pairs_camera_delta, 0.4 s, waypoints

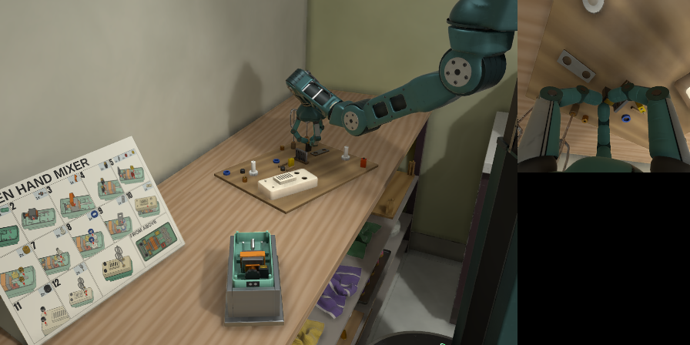R 175 -97 1623, 1 89 45, -68 34 -65, 12, tips 0 -12 133, 14 8 137, -12 7 136. Base. Camera 702, -1 -89 -45

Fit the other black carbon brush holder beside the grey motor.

position x=+9 y=+10 z=-19 rotation rx=-0.2 ry=-14.2 rz=-7.6 grip=-12 thumb thumb_x=+0 thumb_y=+0 thumb_z=+0 index index_x=-7 index_y=-4 index_z=-5 middle middle_x=+7 middle_y=-4 middle_z=-4 | base forward=+0 left=+0 turn_left=+0.0
